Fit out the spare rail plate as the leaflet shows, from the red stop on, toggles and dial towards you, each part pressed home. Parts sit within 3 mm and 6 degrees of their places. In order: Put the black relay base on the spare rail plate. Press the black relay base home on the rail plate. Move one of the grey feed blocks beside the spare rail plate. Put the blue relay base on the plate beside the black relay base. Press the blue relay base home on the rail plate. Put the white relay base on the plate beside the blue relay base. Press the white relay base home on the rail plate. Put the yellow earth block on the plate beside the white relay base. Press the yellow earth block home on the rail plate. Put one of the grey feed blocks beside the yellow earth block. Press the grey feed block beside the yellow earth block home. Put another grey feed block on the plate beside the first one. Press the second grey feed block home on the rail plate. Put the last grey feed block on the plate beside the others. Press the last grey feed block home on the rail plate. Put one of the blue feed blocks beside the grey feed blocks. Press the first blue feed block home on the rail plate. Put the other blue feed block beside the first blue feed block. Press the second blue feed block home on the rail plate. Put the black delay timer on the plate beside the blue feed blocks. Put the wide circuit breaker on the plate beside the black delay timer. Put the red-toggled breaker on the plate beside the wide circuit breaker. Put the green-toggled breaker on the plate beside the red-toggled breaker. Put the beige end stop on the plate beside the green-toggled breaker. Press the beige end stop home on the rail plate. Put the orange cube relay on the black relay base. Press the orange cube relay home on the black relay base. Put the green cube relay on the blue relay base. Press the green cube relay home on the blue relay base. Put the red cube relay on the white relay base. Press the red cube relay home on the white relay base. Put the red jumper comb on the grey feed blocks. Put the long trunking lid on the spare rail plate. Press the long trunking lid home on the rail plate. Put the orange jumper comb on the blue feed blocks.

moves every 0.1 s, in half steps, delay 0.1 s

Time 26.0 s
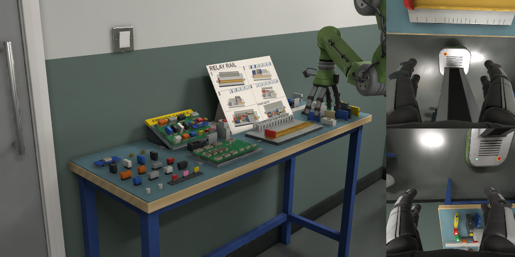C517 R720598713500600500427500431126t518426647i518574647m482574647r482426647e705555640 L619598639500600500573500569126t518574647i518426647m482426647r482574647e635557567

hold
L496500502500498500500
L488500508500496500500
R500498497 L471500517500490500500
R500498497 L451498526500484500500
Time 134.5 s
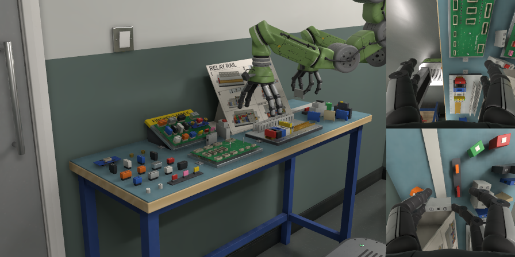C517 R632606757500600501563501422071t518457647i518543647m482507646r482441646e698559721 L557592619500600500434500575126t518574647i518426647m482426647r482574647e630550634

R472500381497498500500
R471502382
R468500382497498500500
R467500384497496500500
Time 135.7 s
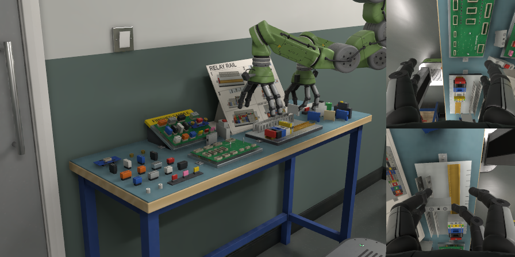C517 R610607685501600501567500426071t518457647i518543647m482507646r482441646e685559701 L557592619500600500434500575126t518574647i518426647m482426647r482574647e630550635

R468536412
R478536438499498501500
R486526462
R495512485
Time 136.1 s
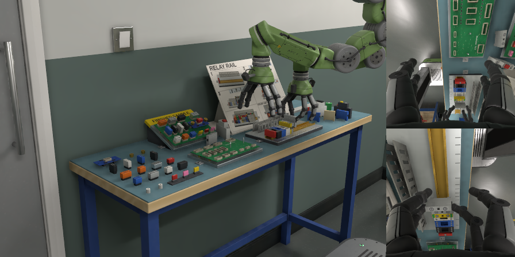C517 R604614669501600501568500427071t518457647i518543647m482507646r482441646e677557693 L557592619500600500434500575126t518574647i518426647m482426647r482574647e630550635

hold
hold
R501498501
hold
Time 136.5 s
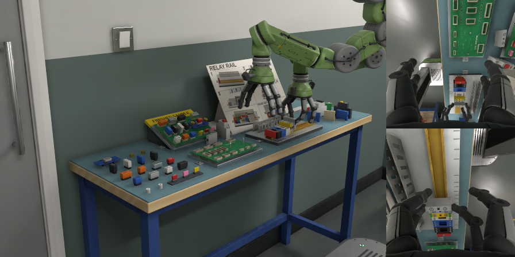C517 R603615668501600500568500427071t518457647i518543647m482507646r482441646e676556692 L557592619500600500434500575126t518574647i518426647m482426647r482574647e630550635

hold
hold
R501498501
hold
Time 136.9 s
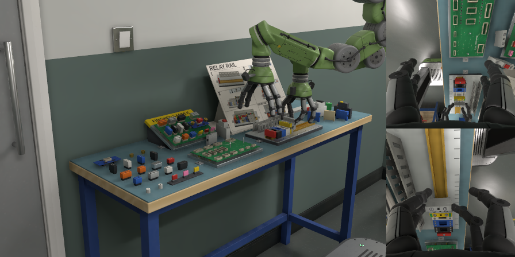C517 R603615668501600500568500427071t518457647i518543647m482507646r482441646e676556692 L557592619500600500434500575126t518574647i518426647m482426647r482574647e630550635

hold
hold
R501504499
R500508494501500499500
R501508496
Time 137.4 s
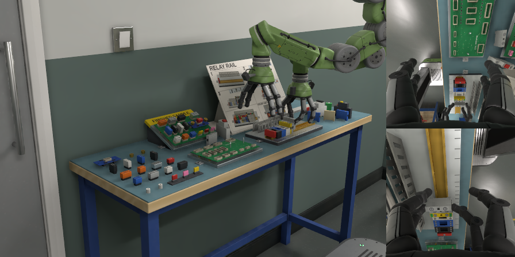C517 R603615668500600500568500427071t518457647i518543647m482507646r482441646e676556692 L557592619500600500434500575126t518574647i518426647m482426647r482574647e630550635

R503504497
R503504500
R503504500
R503504500
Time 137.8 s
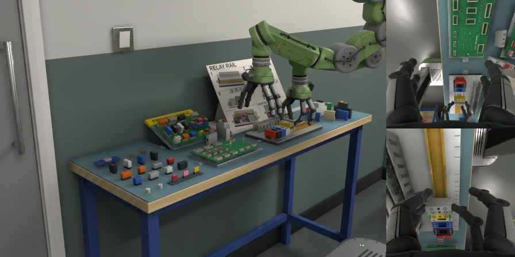C517 R603617667501600501568499427071t518457647i518543647m482507646r482441646e675556691 L557592619500600500434500575126t518574647i518426647m482426647r482574647e630550635

R503502500
hold
hold
hold
